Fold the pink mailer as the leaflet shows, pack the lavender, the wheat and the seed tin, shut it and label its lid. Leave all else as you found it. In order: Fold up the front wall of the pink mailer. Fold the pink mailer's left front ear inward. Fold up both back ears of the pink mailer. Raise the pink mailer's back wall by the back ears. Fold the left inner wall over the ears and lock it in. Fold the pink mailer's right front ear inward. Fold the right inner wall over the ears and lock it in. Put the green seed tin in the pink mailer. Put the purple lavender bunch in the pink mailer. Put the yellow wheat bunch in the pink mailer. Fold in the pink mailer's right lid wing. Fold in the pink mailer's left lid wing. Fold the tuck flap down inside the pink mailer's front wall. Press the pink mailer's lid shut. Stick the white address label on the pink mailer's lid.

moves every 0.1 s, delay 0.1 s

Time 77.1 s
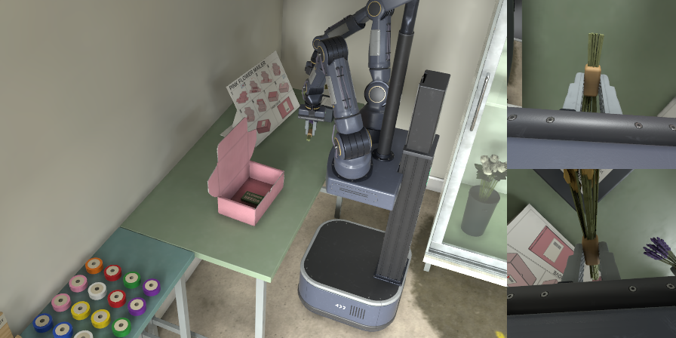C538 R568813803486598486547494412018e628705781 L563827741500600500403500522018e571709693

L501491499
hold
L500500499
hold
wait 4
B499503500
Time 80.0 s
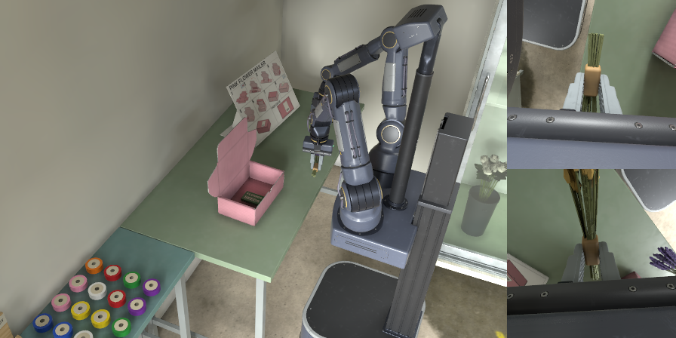C538 R571813732485598486544494410018e629705708 L563823670500600500403500526018e569707617

L479497490501502502500
L457495482501504504500
L448494478501504505500
L450495478501504505500
L450495478500504505500
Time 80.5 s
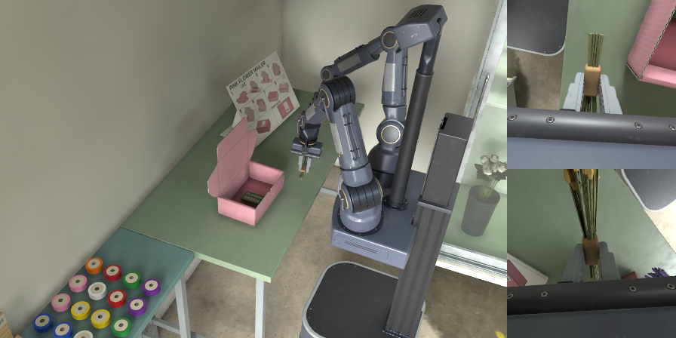C538 R570813732485598486544494410018e630705708 L548821664495600501405495531018e565706611

L450494478500504505500
L449494479501504505500
L448494479501504505500
L449495478500504505500
L449495478501504505500
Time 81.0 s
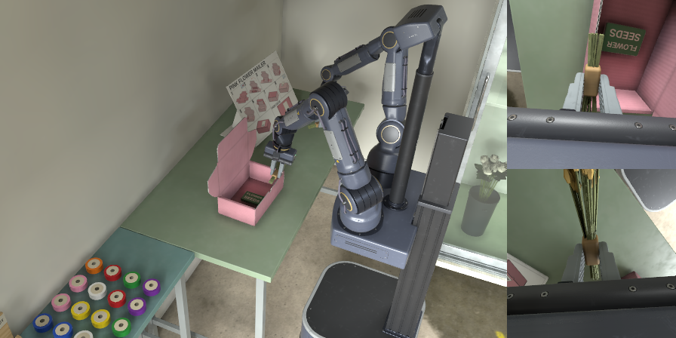C538 R571813732485598486544494410018e630705708 L517819652486599503409486539018e554707600

L450500480501504505500
R499499496 L453508483501504505500
R488500481500496500500 L465525490
R476500464499493500500 L479541497500501502500
R471501457498492499500 L490551501
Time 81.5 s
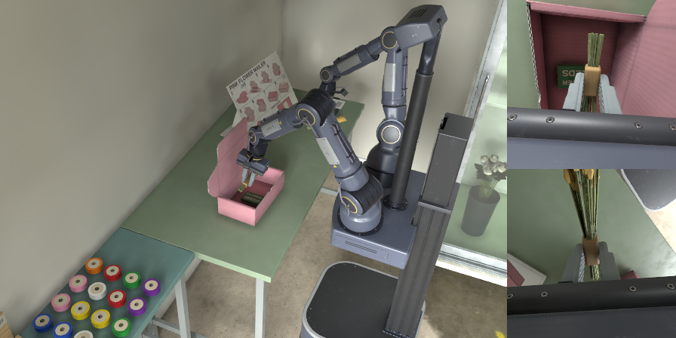C538 R568813729485598486546494411018e629704708 L494823643480598505412480544018e545712599

R470500456498492499500 L497552501
R470500456499492500500 L500536501
R471500456499491500500 L501517500500500500514
R471500456498491500500 L502506499
R471500457498492500500 L502498499e503499503
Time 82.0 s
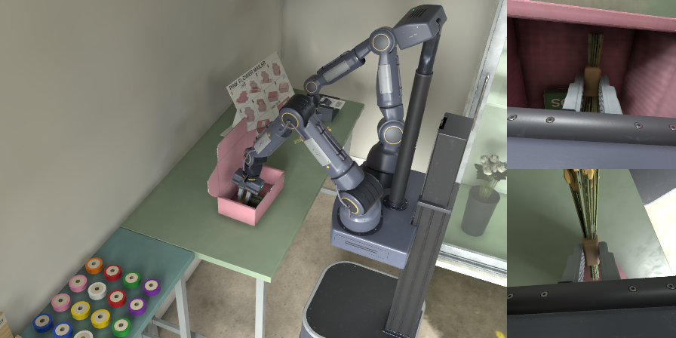C538 R550814702490598481561491421018e614706705 L491845644479598505413480544018e535722611

R471501457498492500500 L502477499
R471501456498492500500 L504454499
R471500457499492500500 L508446497501500500500
R471500456499491500500 L514447496503500498504
R470500456498491500500e468510481 L522451495506501494500
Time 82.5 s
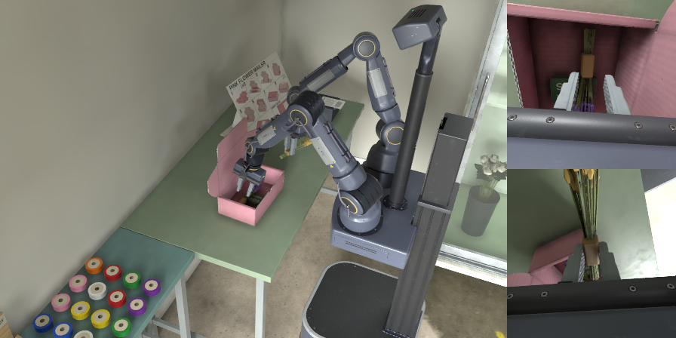C538 R535815681494597477571489431018e600709701 L493829643479598505413479544032e543714603

R471500457498492500500 L528455492509501491503
R471500457499492500500 L523456488513501488500
R471501457499492500500 L511456484516502485500
R471502458498492500500 L490462481516502484500
R471503458498492500500 L472469480515502485500
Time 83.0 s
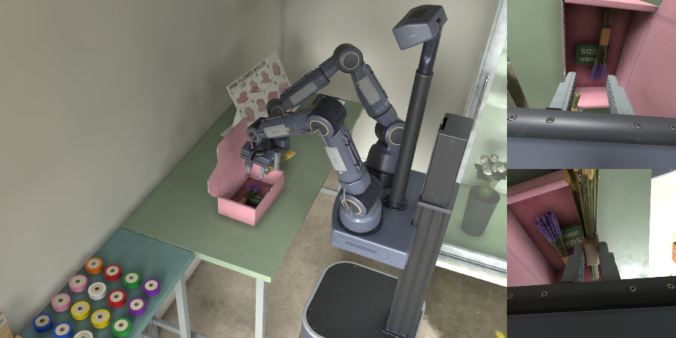C538 R519815657499597475581486443018e583716690 L503804638497597525411486543039e554706577

R470508460498492500500 L461474480515502487500
R471515464498493500500 L457478482514502488500
R479529480499496500500 L455482486513502488500
R487543495500498501500 L452485491513501488500
R494548503 L452492499512501489500
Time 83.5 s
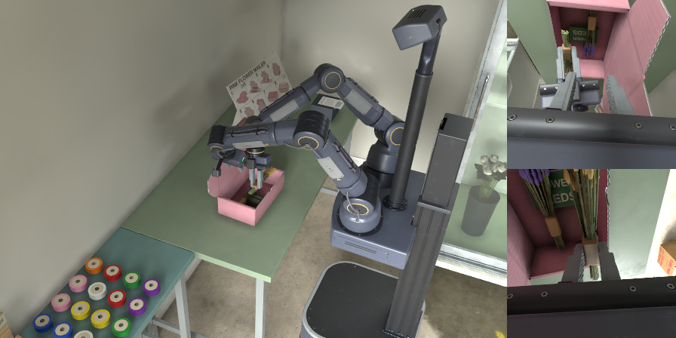C538 R503826637503596472588484455018e564734679 L480789627524582552410498544039e535719573

R499544502 L456498505511501490500
R501534501 L470500505508501492500
R501520501500500500514 L489501502
R502507501 L500500501
R502501501
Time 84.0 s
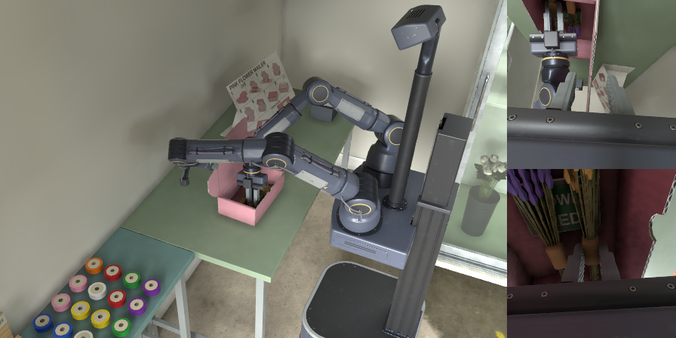C538 R501844638503596472588484455018e559742678 L464787628535570562411504546039e521734576

hold
hold
hold
R501499500
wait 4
R501499501 L502498501
R502499502 L503498502
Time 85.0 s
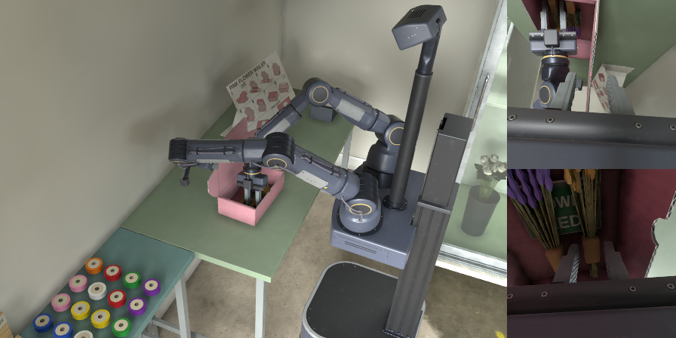C538 R502845638503596472588484455032e559742678 L464788628535570562411504546039e520734576

hold
hold
hold
R502475499
R504452499
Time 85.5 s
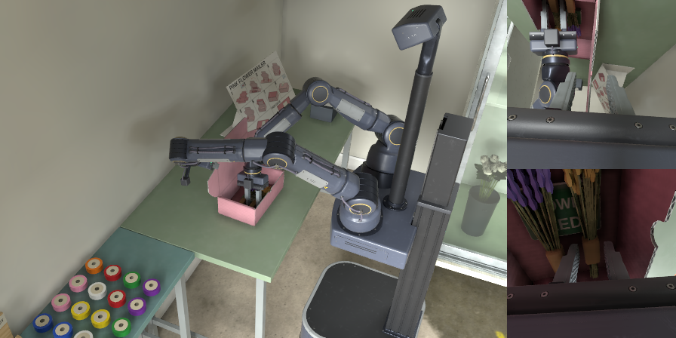C538 R502844639503596472588484455032e560739679 L464787628535570562411504546039e521734577

R508444502499500501500e521469502
R511447508499500501506e523469506
R516451517499500501500
R520455526499500502511
R521462532498500503500
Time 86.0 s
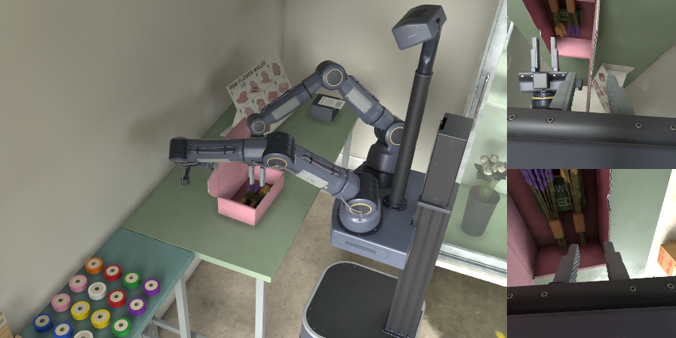C538 R506817642501596471588485455032e572725683 L465787628535570562411504546039e521734577

R522463535498500503505
R523464538498500503500
R523465538498500503505
R523466539498501503500
R521469540498501503504
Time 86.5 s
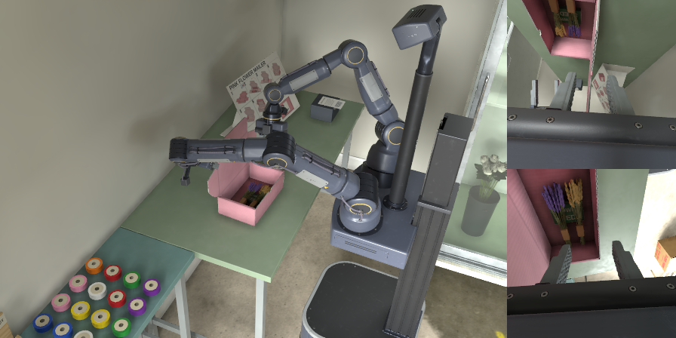C538 R519795663494594467589490455053e596710699 L465787628535570562411504546039e521734577

R516477545498500503500
R509488550498500504500
R500503552498500504500
R493515550498500504500
R488522549498501503500
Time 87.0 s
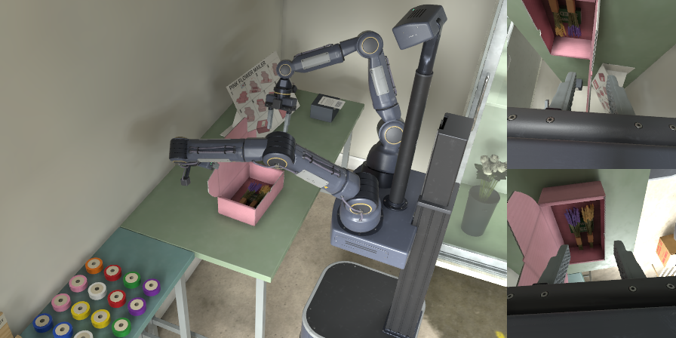C538 R524788686488592464589494455057e605709707 L465787628535570562411504546039e521734577

R488522544498501503500
R493514526
R498505509
hold
hold
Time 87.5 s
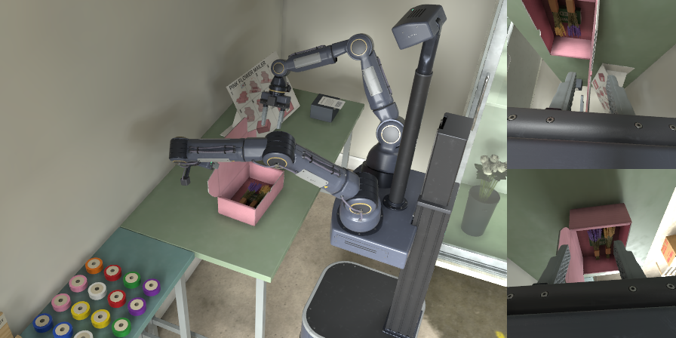C538 R519797704484591461589496455057e600715714 L465787628535571562411504546039e521734576

hold
hold
R484500507 L508514513500500500494
R467501515 L516528526500500500487
R460503518e462526502 L518535532e502497511
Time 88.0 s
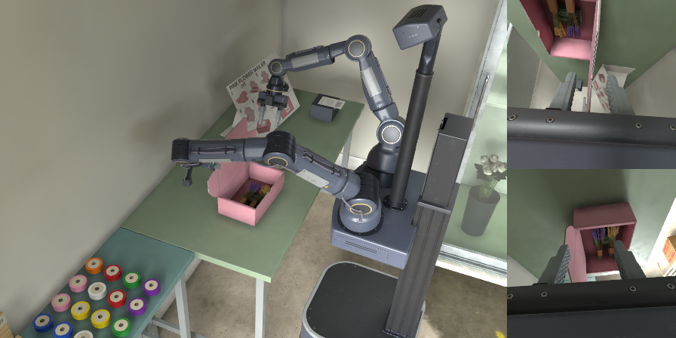C538 R511797707484591461589496455057e594719715 L468794634535570562411504546031e521733578

R461504516e463528500 L517531528500500501484
R464510510500500501500 L511518516
R469518504 L504504504500499500485
R477528495
R489532487 L501499499500500500500
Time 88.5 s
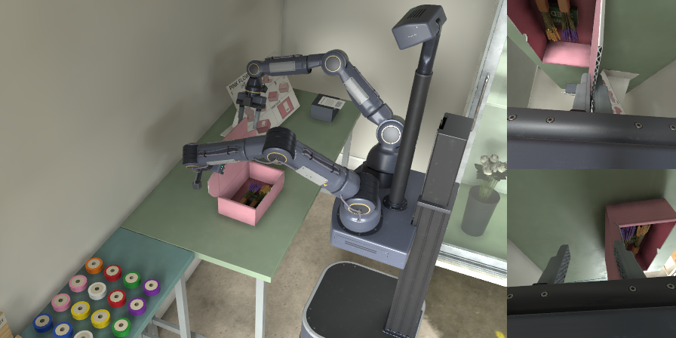C538 R493806711484591461589496455057e576734715 L472802642534571562411503545003e521732580

R503521487
R513506490 L502499500
R519498488 L502499500
R521497482
R518498476497500501500
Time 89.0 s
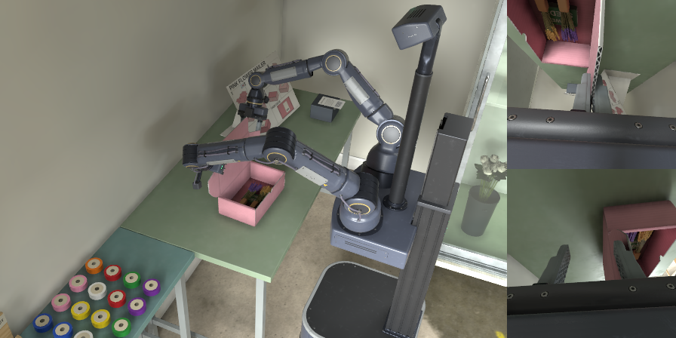C538 R498811705484591461589497454057e579731715 L472802641535571562411503546002e521732580

R512499472494500503500
R505499470491500505500
R498499470489500506500
R493500473487501506500
R491501476485501507485
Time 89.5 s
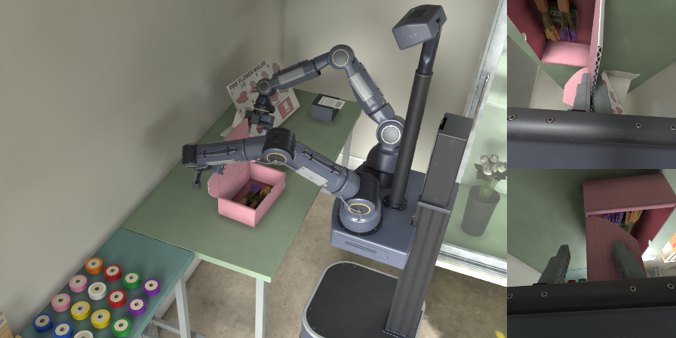C538 R501811690477583449589497455057e584726716 L472802641535571562411504546002e521733581

R489501480485501508500
R488500485486501507471
R488500489487501507500
R489500494489501506477
R493500496492501504500
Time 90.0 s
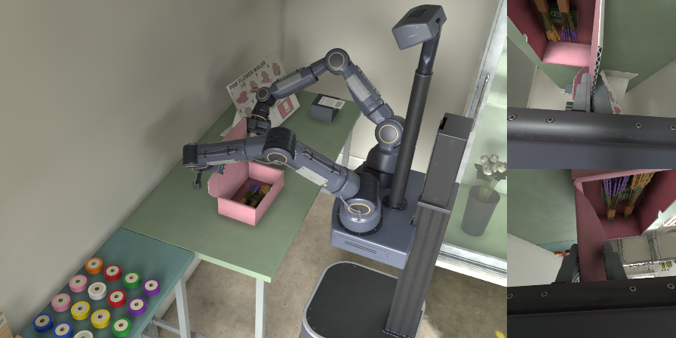C538 R494812681466562429589496455017e582738726 L472802642534571562411503545002e521732580

R497500497495500503500
hold
R500500500
hold
R501500500500501500496
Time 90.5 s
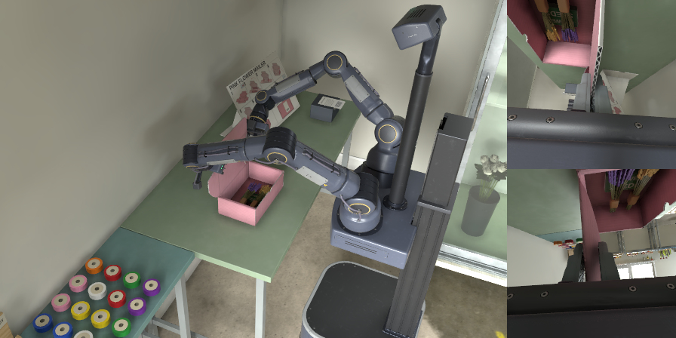C538 R492812680465557426589496455017e582740728 L472802642534571562411503545002e521732580

R501499500e498498497
hold
R501499500500500500497
hold
hold
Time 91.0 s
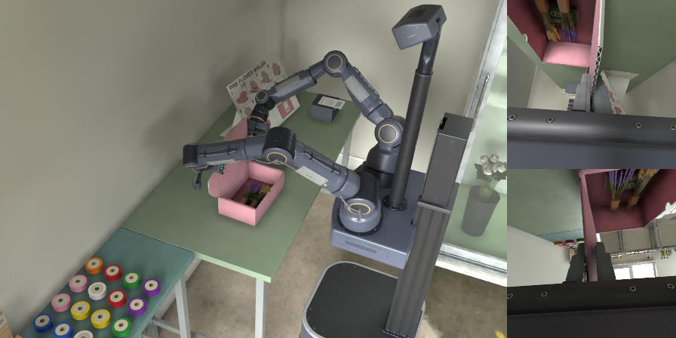C538 R492812680465557426589496455011e582739727 L472802642534571562411503545002e521732580

R501499500500500500495
R501499500500500500495
R500499500
hold
hold
L502499500500500500524
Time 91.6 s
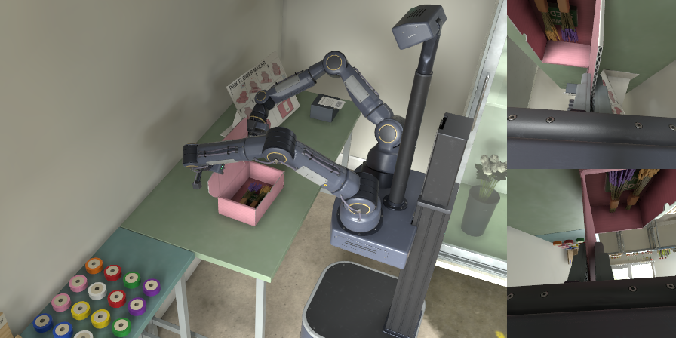C538 R492812680466557426590496456008e581740727 L472802642534571562411503545002e521732580

hold
hold
hold
L501499500
hold
L499497497500500500510
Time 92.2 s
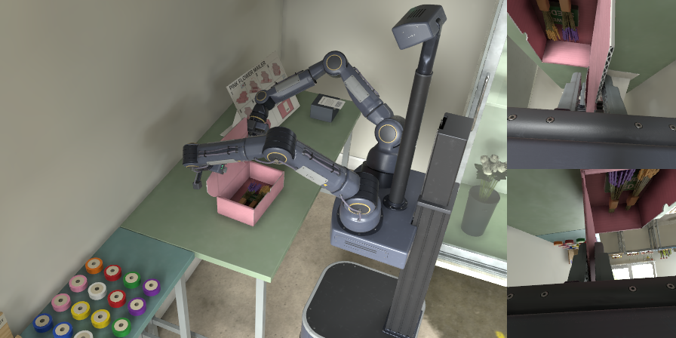C538 R492812680465557426589496455008e581739727 L472802642534571562411503545026e521732580

L493484486
L486472475499500501511
L479472472495500503500
L474481475491500504506
L472495483488501506500
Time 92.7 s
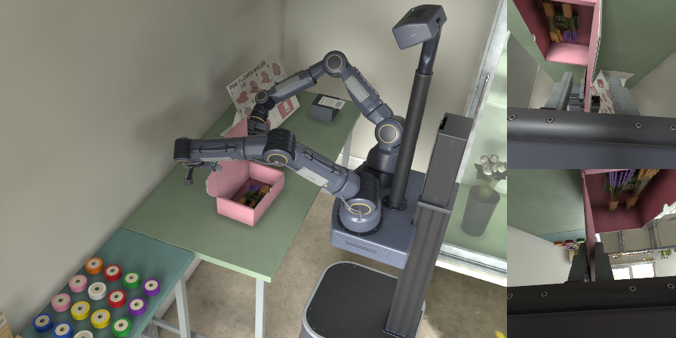C538 R492812680465557426589496455008e581739727 L464792631532575558411503545053e521733579

L473508491486501508504
L476519496485501508500
L480528499487500507500
L490539503492500505500
L500543505496500502500
